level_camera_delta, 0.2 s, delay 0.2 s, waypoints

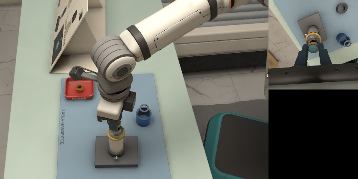R -27 698 437, 0 100 0, 25 0 97, 23. Camera 880, 2 79 61, 100 -3 0

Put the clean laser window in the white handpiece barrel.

R500514500500499500477
